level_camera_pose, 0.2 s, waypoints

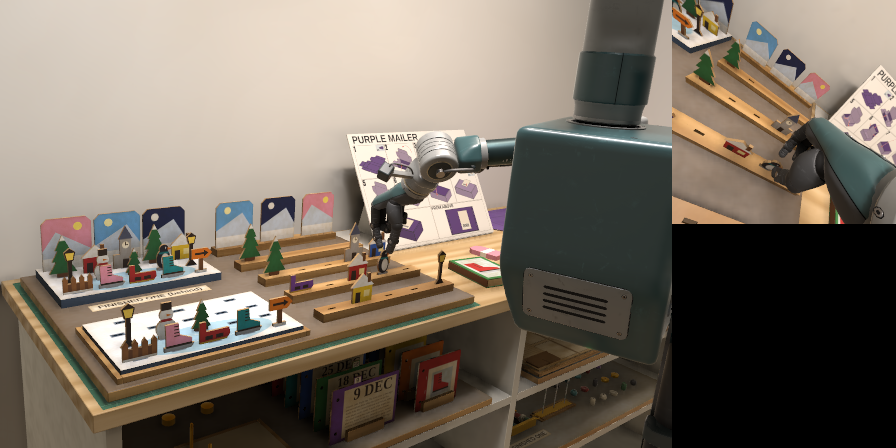R 122 383 1260, -1 100 0, -56 0 83, 7, tips 16 31 125, 16 63 126, 6 44 74, -10 40 66, -22 39 59. Base. Camera 1280, 2 27 96, 100 -6 0
R531596565499600500444500583007t500500500i500500500m500500500r500500500l500500500 B500500500

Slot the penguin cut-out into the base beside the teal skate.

R531600565501600500444501583000t499507500i500494500
